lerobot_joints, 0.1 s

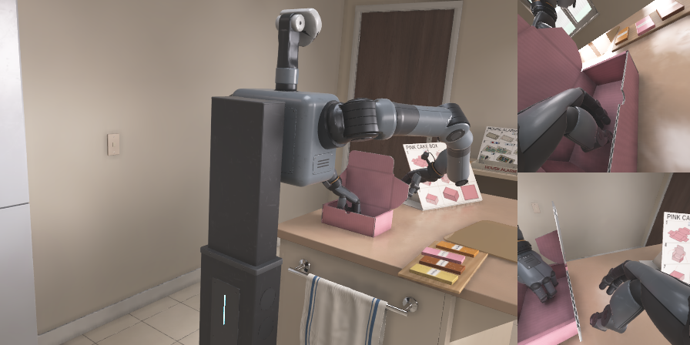R joints 83 50 -120 59 4 51 116, 634 -130 128, -37 35 -86, 68 73 0, 46, tips 17 15 124, 26 78 125, 6 78 124, -13 40 67. L joints 28 40 -57 110 35 -54 16, 497 17 19, 0 0 -100, -63 78 1, 10, tips 16 -34 123, 25 -60 124, 6 -60 125, -13 -41 67. Torso joints 782. Base. Camera -1009 -811 557, 74 63 -22, 65 -75 5
{"right_j1.pos": 82.7, "right_j2.pos": 49.8, "right_j3.pos": -119.9, "right_j4.pos": 59.1, "right_j5.pos": 4.0, "right_j6.pos": 50.9, "right_j7.pos": 116.4, "right_grip.pos": 48, "right_thumb_x.pos": 16.6, "right_thumb_y.pos": 15.3, "right_thumb_z.pos": 124.0, "right_index_x.pos": 26.3, "right_index_y.pos": 77.7, "right_index_z.pos": 125.0, "right_middle_x.pos": 5.6, "right_middle_y.pos": 77.9, "right_middle_z.pos": 124.5, "right_ring_x.pos": -13.1, "right_ring_y.pos": 40.4, "right_ring_z.pos": 66.9, "left_j1.pos": 28.0, "left_j2.pos": 39.9, "left_j3.pos": -57.0, "left_j4.pos": 110.4, "left_j5.pos": 35.4, "left_j6.pos": -53.8, "left_j7.pos": 15.7, "left_grip.pos": 11, "left_thumb_x.pos": 16.3, "left_thumb_y.pos": -33.6, "left_thumb_z.pos": 123.4, "left_index_x.pos": 24.7, "left_index_y.pos": -60.1, "left_index_z.pos": 124.2, "left_middle_x.pos": 5.6, "left_middle_y.pos": -60.2, "left_middle_z.pos": 124.5, "left_ring_x.pos": -13.1, "left_ring_y.pos": -40.6, "left_ring_z.pos": 67.1, "t1.pos": 781.8, "forward.pos": 0.0, "left.pos": 0.0, "turn_left.pos": 0.0}

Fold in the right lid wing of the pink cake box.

{"right_j1.pos": 82.5, "right_j2.pos": 49.1, "right_j3.pos": -120.0, "right_j4.pos": 57.8, "right_j5.pos": 4.2, "right_j6.pos": 51.6, "right_j7.pos": 116.6, "right_grip.pos": 48, "right_thumb_x.pos": 16.7, "right_thumb_y.pos": 15.0, "right_thumb_z.pos": 124.0, "right_index_x.pos": 26.9, "right_index_y.pos": 77.7, "right_index_z.pos": 125.0, "right_middle_x.pos": 5.6, "right_middle_y.pos": 78.0, "right_middle_z.pos": 124.4, "right_ring_x.pos": -13.0, "right_ring_y.pos": 40.2, "right_ring_z.pos": 67.3, "left_j1.pos": 27.6, "left_j2.pos": 39.5, "left_j3.pos": -57.5, "left_j4.pos": 108.9, "left_j5.pos": 35.1, "left_j6.pos": -52.6, "left_j7.pos": 15.3, "left_grip.pos": 10, "left_thumb_x.pos": 17.1, "left_thumb_y.pos": -33.7, "left_thumb_z.pos": 123.7, "left_index_x.pos": 24.5, "left_index_y.pos": -60.2, "left_index_z.pos": 124.2, "left_middle_x.pos": 5.6, "left_middle_y.pos": -59.7, "left_middle_z.pos": 124.7, "left_ring_x.pos": -13.2, "left_ring_y.pos": -40.6, "left_ring_z.pos": 67.2, "t1.pos": 780.8, "forward.pos": 0.1, "left.pos": 0.0, "turn_left.pos": 0.0}
